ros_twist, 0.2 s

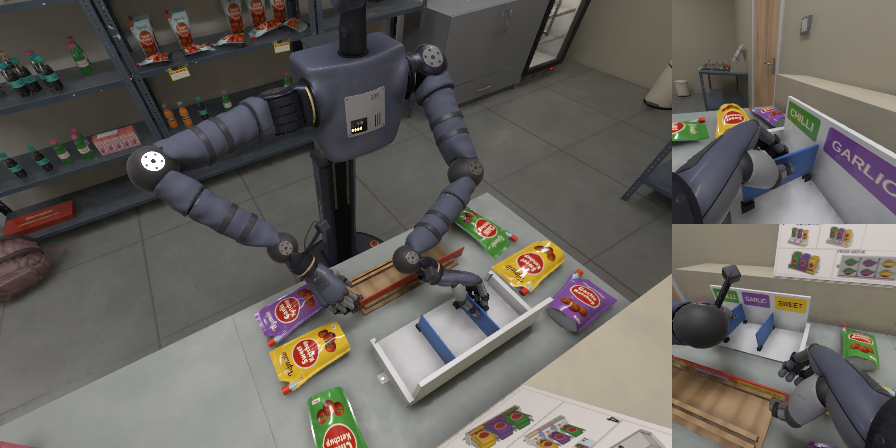R 447 -226 924, -2 58 -82, 100 3 -1, 35, tips 15 22 124, 21 72 126, 4 72 125, -13 72 122, -28 74 109. L 638 28 898, 74 7 -66, -12 -96 -24, 0, tips 15 -41 124, 20 -55 125, 5 -52 126, -12 -48 121, -27 -51 110. Base. Camera 817 -421 1658, -61 27 -75, 45 89 -5

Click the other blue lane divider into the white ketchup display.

right_twist: {linear: {x: 0.000, y: 0.000, z: 0.000}, angular: {x: 0.00, y: 0.00, z: 0.00}}
right_gripper: {position: 0.035}
right_thumb: {thumb_x: 0.000, thumb_y: 0.000, thumb_z: 0.000}
right_index: {index_x: 0.000, index_y: 0.000, index_z: 0.000}
right_middle: {middle_x: 0.000, middle_y: 0.000, middle_z: 0.000}
right_ring: {ring_x: 0.000, ring_y: 0.000, ring_z: 0.000}
right_little: {little_x: 0.000, little_y: 0.000, little_z: 0.000}
left_twist: {linear: {x: 0.000, y: 0.000, z: -0.013}, angular: {x: 0.00, y: 0.00, z: 0.00}}
left_gripper: {position: 0.000}
left_thumb: {thumb_x: 0.000, thumb_y: 0.000, thumb_z: 0.000}
left_index: {index_x: 0.000, index_y: 0.000, index_z: 0.000}
left_middle: {middle_x: 0.000, middle_y: 0.000, middle_z: 0.000}
left_ring: {ring_x: 0.000, ring_y: 0.000, ring_z: 0.000}
left_little: {little_x: 0.000, little_y: 0.000, little_z: 0.000}
cmd_vel: {linear: {x: 0.000, y: 0.000}, angular: {z: 0.00}}
